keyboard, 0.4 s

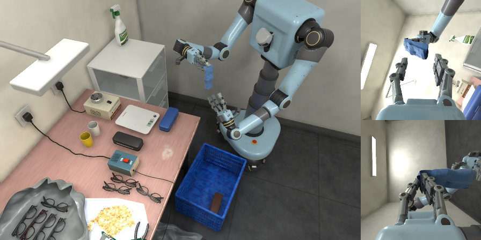R 133 747 1009, 61 0 -79, 0 100 0, 3. L 176 898 958, -46 -67 58, -42 74 52, 63. Camera 1840, -1 75 66, 100 1 0

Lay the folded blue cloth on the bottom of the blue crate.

R> x3 L> a20 r16 w31 e3 x1
